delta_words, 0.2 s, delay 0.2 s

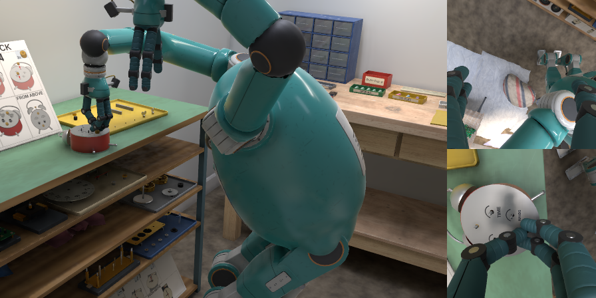R -332 487 1403, -1 100 1, 82 2 -58, 0, tips 0 -2 141, 12 7 145, -12 -1 143. L -129 231 991, 0 100 0, 11 0 99, 126, tips 0 75 145, 12 -74 147, -12 -74 147. Base. Camera 559, 2 36 93, 100 -6 0

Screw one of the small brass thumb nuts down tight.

R left 1 down 10 tipnear 1 cw 14t500524484i500476486m500484490 L left 1 tipaway 0 B500500500
